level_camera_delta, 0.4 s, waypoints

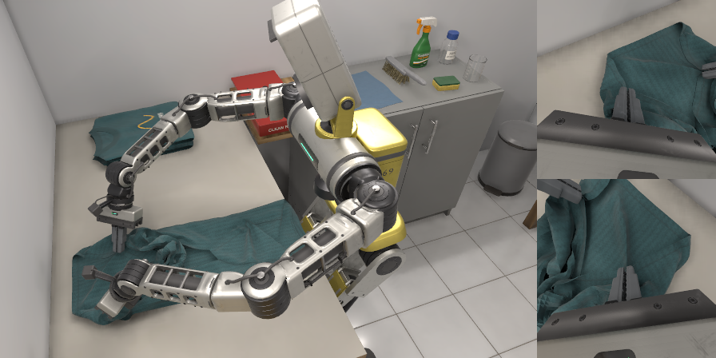R -419 929 731, -13 88 -46, -96 0 26, 3. L -401 929 562, -55 81 21, 37 1 93, 2. Base. Camera 1748, -1 68 73, 100 1 0

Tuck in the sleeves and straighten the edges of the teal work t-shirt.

R501492503499503500501 L503492499501498501499 B500500500
